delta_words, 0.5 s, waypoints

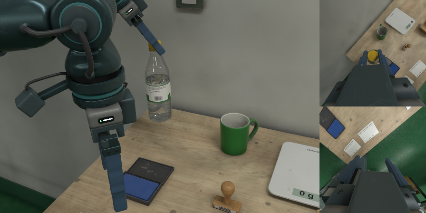R -87 335 371, 0 100 0, 30 0 -95, 80. L -24 297 799, 52 84 17, 30 0 -95, 30. Camera 610, -3 50 86, 100 6 0

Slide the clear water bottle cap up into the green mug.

R right 0 tipaway 0 L right 34 up 1 near 2 cw 1 close 30
